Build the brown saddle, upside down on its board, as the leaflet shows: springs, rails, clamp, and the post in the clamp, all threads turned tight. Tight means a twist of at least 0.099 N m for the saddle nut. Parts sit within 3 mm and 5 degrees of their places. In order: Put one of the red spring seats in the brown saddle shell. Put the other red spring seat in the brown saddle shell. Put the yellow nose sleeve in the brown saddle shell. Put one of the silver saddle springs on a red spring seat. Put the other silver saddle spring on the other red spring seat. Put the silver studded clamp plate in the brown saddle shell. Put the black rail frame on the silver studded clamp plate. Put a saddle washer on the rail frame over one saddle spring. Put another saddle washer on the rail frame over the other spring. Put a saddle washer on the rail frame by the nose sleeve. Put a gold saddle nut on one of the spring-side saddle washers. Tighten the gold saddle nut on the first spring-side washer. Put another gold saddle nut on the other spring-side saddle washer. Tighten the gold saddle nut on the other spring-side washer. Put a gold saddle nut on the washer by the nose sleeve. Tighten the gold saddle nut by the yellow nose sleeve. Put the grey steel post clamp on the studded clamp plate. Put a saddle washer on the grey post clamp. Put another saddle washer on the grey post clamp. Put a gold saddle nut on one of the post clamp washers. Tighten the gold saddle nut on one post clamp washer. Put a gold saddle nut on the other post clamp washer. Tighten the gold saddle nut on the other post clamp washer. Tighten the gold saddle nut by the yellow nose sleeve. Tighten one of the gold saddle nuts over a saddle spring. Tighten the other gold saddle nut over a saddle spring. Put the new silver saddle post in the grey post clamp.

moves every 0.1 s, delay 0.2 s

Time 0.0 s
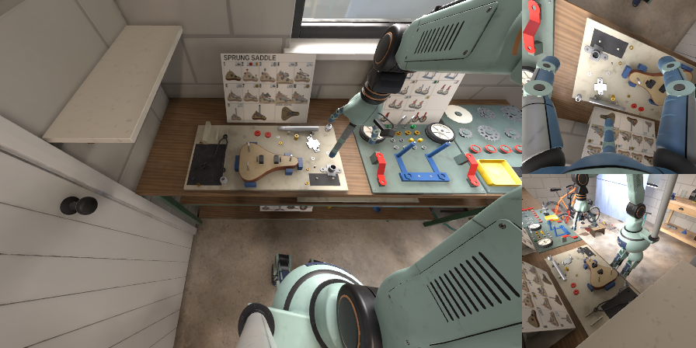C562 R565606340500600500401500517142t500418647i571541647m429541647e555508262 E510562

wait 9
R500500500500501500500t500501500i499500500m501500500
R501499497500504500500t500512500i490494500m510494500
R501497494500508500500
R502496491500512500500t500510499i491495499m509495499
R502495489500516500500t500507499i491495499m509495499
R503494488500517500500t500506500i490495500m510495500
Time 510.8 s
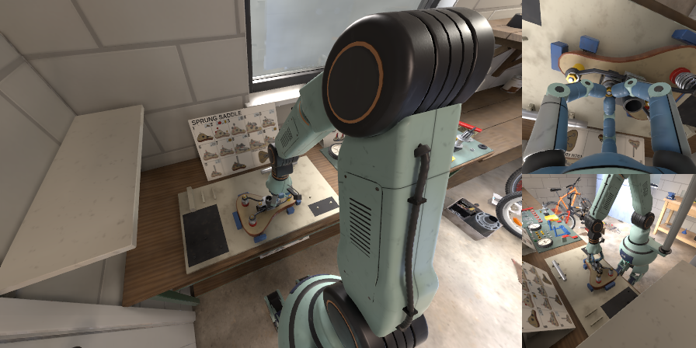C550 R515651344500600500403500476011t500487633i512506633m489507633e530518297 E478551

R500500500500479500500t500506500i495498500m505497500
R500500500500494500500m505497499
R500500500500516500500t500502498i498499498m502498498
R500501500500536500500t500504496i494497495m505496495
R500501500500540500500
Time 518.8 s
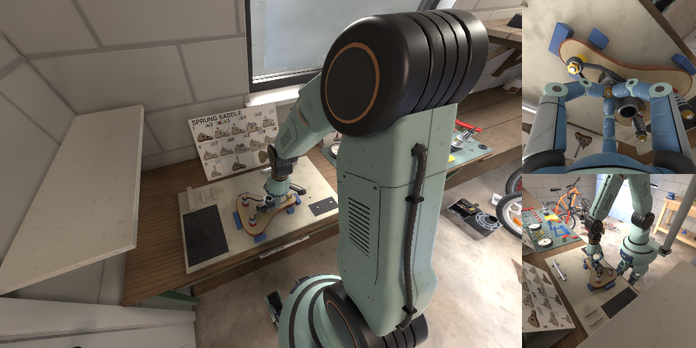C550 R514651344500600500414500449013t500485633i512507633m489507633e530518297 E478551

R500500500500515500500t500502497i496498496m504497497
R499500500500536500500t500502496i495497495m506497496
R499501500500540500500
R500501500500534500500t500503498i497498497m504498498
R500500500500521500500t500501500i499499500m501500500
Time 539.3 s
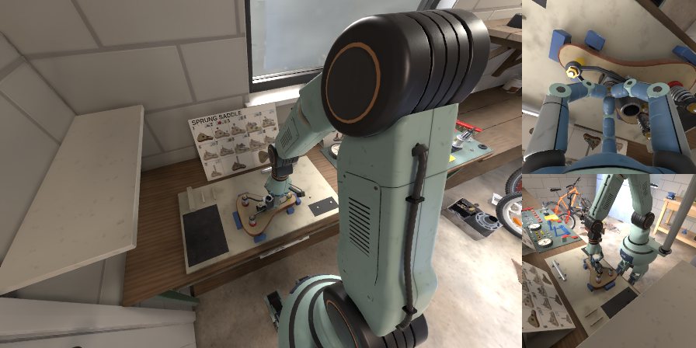C550 R515651344500600500407500464008t500489633i511506633m489506633e530518297 E478551

hold
Rt500505497i493496495m507496495
hold
Rt500506496i492495494m508496494
R500501500t500504498i495497497m505498497
Rt500501500i499500500m501500500
R500501500500491500500t500498500i502501500m498501500
R500501500500471500500t500497500
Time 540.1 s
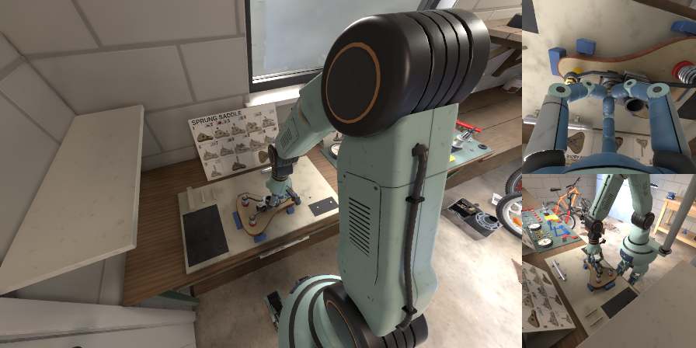C550 R515651344500600500400500493007t500489632i510506633m489506632e530518297 E478551

R500501500500460500500
R500501500500463500500
R500500500500474500500t500505500i496497500m504498500
R500500500500488500500
R500500500500506500500t500501500i499500500m501500500
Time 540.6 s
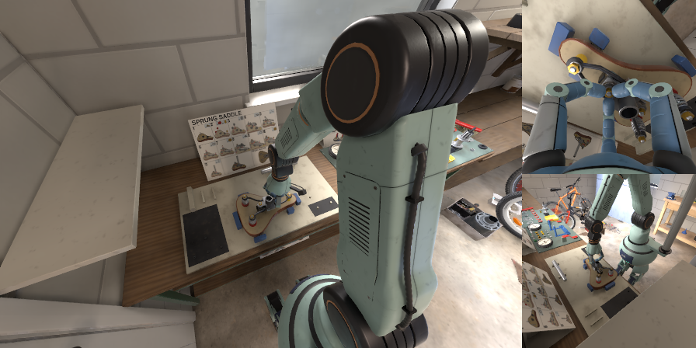C550 R515652344500600500415500448012t500486633i512507633m487507632e530518297 E478551

R500501500500528499500t500503497i495497496m505498496
R499501500500540499500i495497495
R499501500500539500500
R500501500500527500500t500501499i497499498m502498498
R500501500500513500500t500500501i500501501m499500501
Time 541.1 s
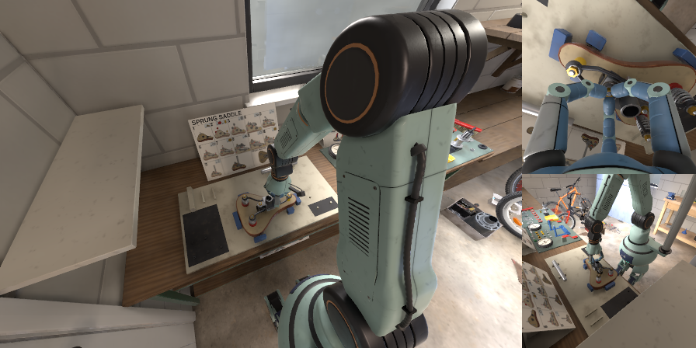C550 R515651344501600500405501469009t500488632i511505633m489507632e530518297 E478551

R500501500500494500500t500498501i502502501m497501501
R500501500500472500500
R500501500500460500500t500498500
R500500500500463501500
R500500500500474501500t500505500i495498500m505497500
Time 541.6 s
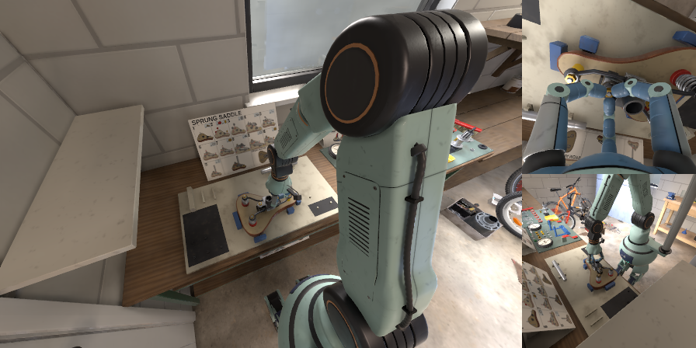C550 R515652344501600500402501482010t500487633i512506633m488507633e530518298 E478551

R500500500500487500500m505497500
R500500500500506499500t500500499
R499500500500529500500t500503496i495497495m505497495
R499501500500541500500
R500501500500538500500t500504498
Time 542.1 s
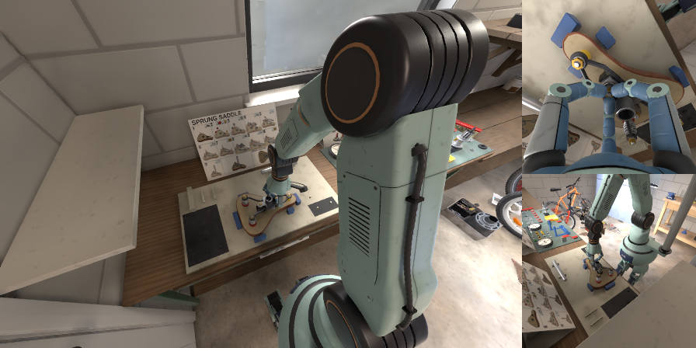C550 R515651344500600500420500440009t500488634i511506634m489507634e530518297 E478551

R500501500500527500500t500502499i497499498m502498498
R500501500500512500500t500500501i499500501m500499501
R500501500500494500500t500497500i501501501m498501501
R500501500500471500500i502501501
R500501500500460500500
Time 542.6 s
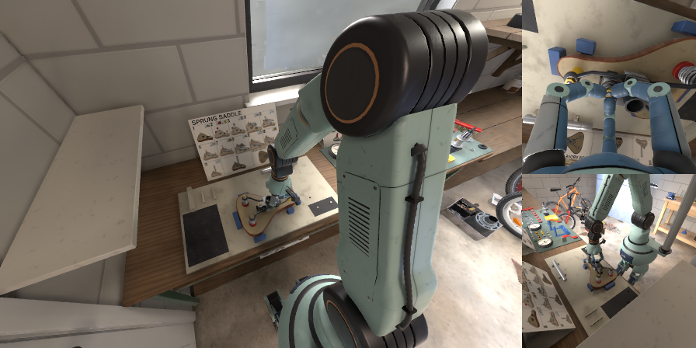C550 R514652344500600500400500493010t500487632i511506633m489507633e530518297 E478551

R500500500500464500500t500501500i501500500
R500500500500474500500t500505500i494497499m505496499
R500500500500487500500
R500500500500506500500t500504500i494498499
R500500500500529500500t500503498i495498496m505497496
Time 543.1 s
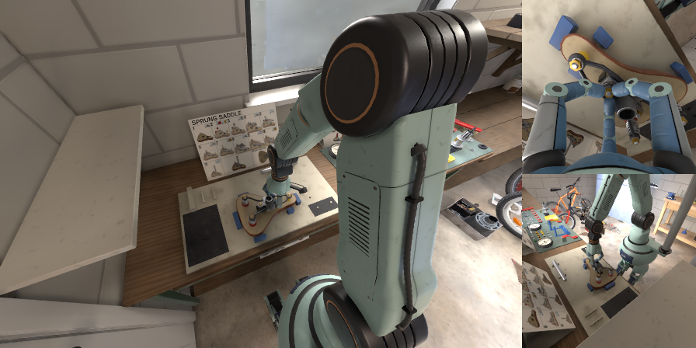C550 R514652344500600500417500444013t500485632i513506634m488508633e530518297 E478551

R500501500500540500500i494498495
R500501500500538500500
R500500500500526500500t500501499i497498498m503498498
R500500501500513500500t500500501i500500501m500500501
R500501501500494500500t500498501i502501501m498501501
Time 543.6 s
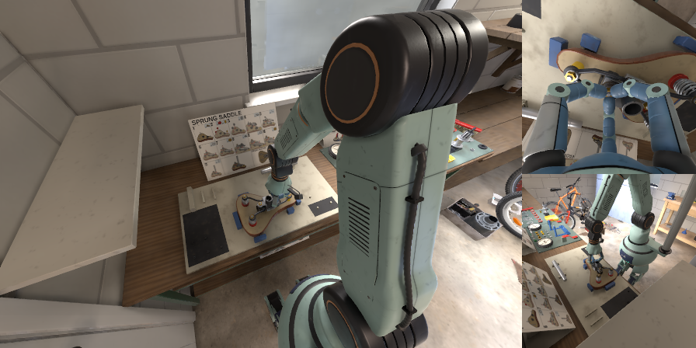C550 R514652344500600500402500482008t500488632i510505633m490506633e530518297 E478551

R500501500500472500500t500497501i503502501m497502501
R500501500499460500500t500497500m497502500
R500501500500463500500
R500500500500474500500t500506499i493497498m506496498
R500499500500488500500t500506500i493496498m506496499
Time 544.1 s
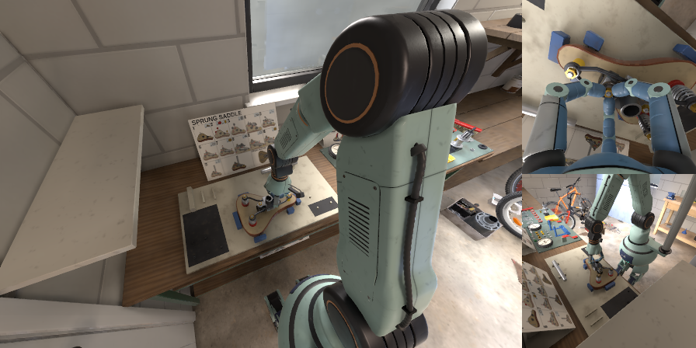C550 R514652344500600500409500459013t500485633i513507634m487508634e530518298 E478551

R500500500500506500500t500503500i498499498
R500501500500529500500t500503496i494496494m505497495
R500501500500541500500t500503496
R500501500500538500500i494497496
R500501500500527500500t500502499i497499498m502498498
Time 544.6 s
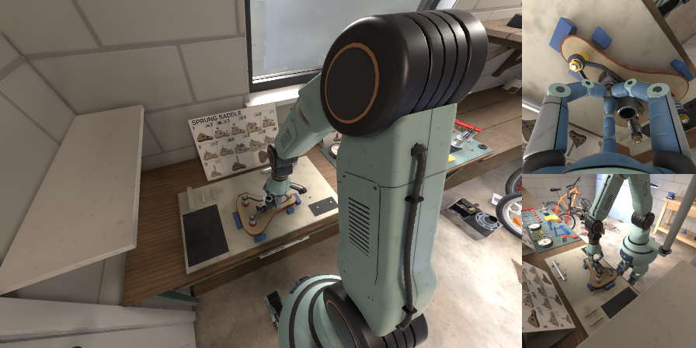C550 R514651344500600500415500447010t500487634i511506634m489507634e530518297 E478551

R500501500500513500500t500500501i500501500m500499501
R500501500500494500500t500498501i502502500m498501501
R501501500500471500500t500497501i502502501m497501502
R501501500500459500500
R500500500500463500500t500499501
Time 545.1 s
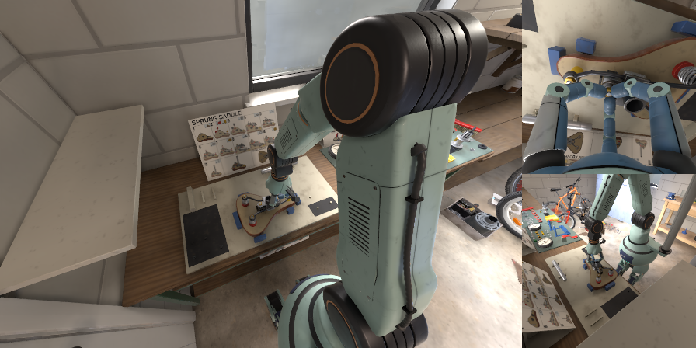C550 R514652344500600500401500489010t500487632i511506633m490507633e530518297 E478551

R500500500500474500500t500506500i495497500m501499499
R500500500500488500500i495497499
R500500500500506500500t500506499i494497499
R499500500500529500500t500503497i494497496m506496496
R499501500500540500500t500507493i489494490m512493491
